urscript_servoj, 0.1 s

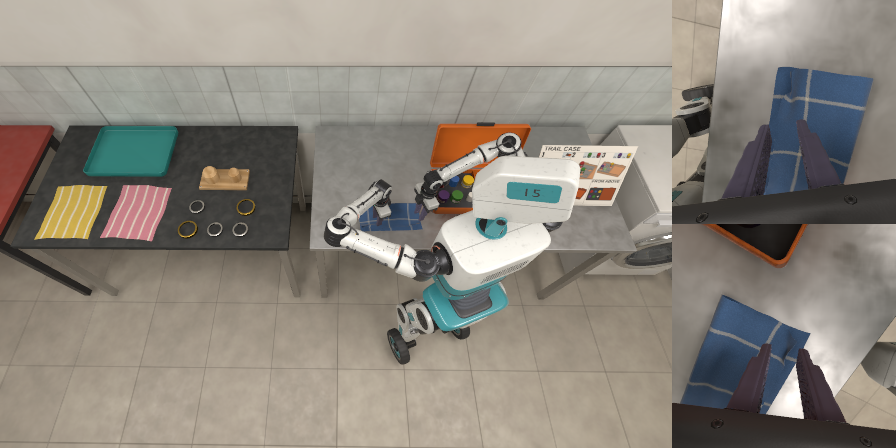R joints 102 8 -112 101 100 -66 -1, 374 21 78, -2 4 -100, -100 2 2, 32. L joints 98 50 -111 113 89 -73 -28, 421 211 78, 2 -3 -100, 100 -2 3, 32. Torso joints 386. Base. Camera -288 673 1530, 45 -17 -87, -36 -93 -1
servoj([1.7750, 0.1464, -1.9565, 1.7633, 1.7404, -1.1519, -0.0130]) # right
rq_move(192) # right
servoj([1.7177, 0.8700, -1.9307, 1.9754, 1.5536, -1.2681, -0.4962]) # left
rq_move(192) # left
set_torso([0.386])
set_base([0.000, 0.000, 0.0000])

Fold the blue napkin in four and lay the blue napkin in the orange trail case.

servoj([1.7616, 0.1793, -1.9260, 1.7301, 1.7600, -1.1823, -0.2423]) # right
servoj([1.7176, 0.8298, -1.9040, 2.0099, 1.5439, -1.2627, -0.2519]) # left
